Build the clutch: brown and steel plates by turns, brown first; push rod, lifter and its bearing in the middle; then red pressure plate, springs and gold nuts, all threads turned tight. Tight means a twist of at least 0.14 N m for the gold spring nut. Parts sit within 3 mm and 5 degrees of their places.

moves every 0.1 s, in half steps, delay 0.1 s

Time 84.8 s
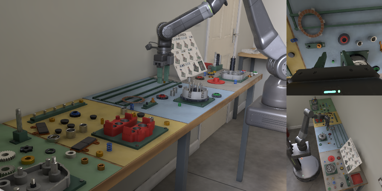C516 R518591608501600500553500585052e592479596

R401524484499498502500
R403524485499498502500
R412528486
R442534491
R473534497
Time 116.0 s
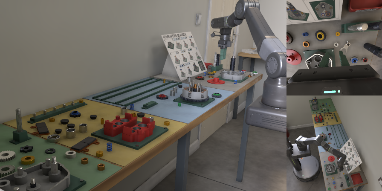C516 R638595780500600499554501584032e640510692

R502552501
R500526496
hold
hold
hold
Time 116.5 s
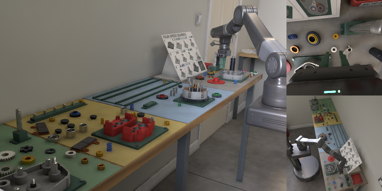C516 R638603781500600500554500584032e640513693

hold
hold
R499496497
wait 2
R500496496
hold
R499498497
hold
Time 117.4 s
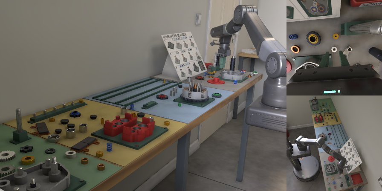C516 R638602781500600500554500584032e640512693

hold
hold
hold
R502508497
R502520497
R502530497
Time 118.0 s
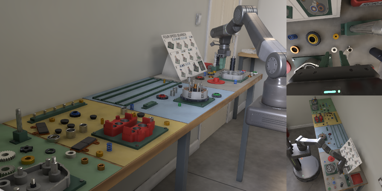C516 R638605781500600500554500584032e640513693

R502534497
R502532497
R499524497
R499510497
hold
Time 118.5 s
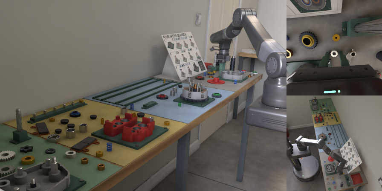C516 R638612780500600500554500584032e639516695

hold
R501496498500500500467
hold
hold
hold
hold
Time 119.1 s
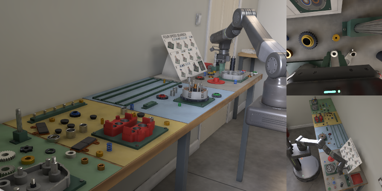C516 R638612781500600500554500584022e639516695

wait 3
R499478497
R499454497
R499422497
R499402494
R493396481
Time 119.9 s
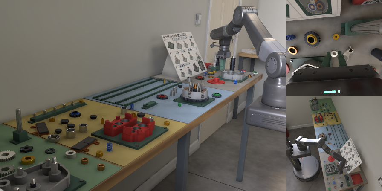C516 R638597780500600500554500584022e640510692

R486410463
R472444432
R461478409
R455494397
R455498397
